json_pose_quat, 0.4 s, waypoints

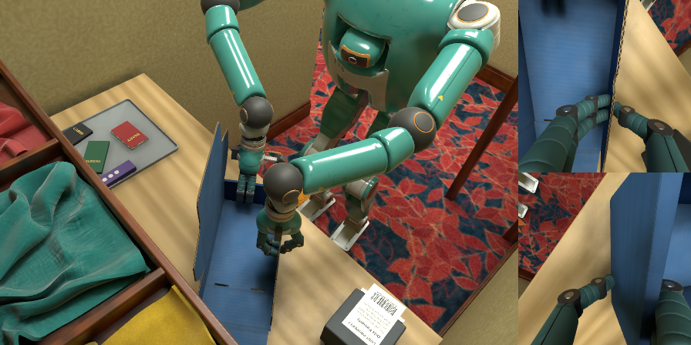R 581 3 783, 22 7 -97, 78 58 21, 4, tips 0 7 141, 12 28 145, -12 28 145. L 671 179 825, 0 0 -100, -62 79 0, 0, tips 0 15 143, 12 2 144, -12 1 144. Base. Camera 1060 456 1669, -48 -41 -77, -67 74 2
{"right": {"position": [0.581, 0.003, 0.783], "rotation": [0.081, 0.449, 0.886, 0.080], "gripper": 0.004, "thumb": [0.000, 0.007, 0.141], "index": [0.012, 0.028, 0.145], "middle": [-0.012, 0.028, 0.145]}, "left": {"position": [0.671, 0.179, 0.825], "rotation": [0.002, -0.326, 0.946, 0.001], "gripper": 0.000, "thumb": [0.000, 0.015, 0.143], "index": [0.012, 0.002, 0.144], "middle": [-0.012, 0.001, 0.144]}, "base": [0.000, 0.000, 0.000]}

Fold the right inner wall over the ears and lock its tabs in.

{"right": {"position": [0.582, 0.003, 0.776], "rotation": [0.080, 0.448, 0.887, 0.081], "gripper": 0.000, "thumb": [0.000, 0.023, 0.129], "index": [0.012, 0.018, 0.143], "middle": [-0.012, 0.015, 0.143]}, "left": {"position": [0.670, 0.178, 0.815], "rotation": [-0.001, -0.326, 0.945, 0.001], "thumb": [0.000, -0.006, 0.133], "index": [0.012, 0.018, 0.135], "middle": [-0.012, 0.016, 0.136]}}
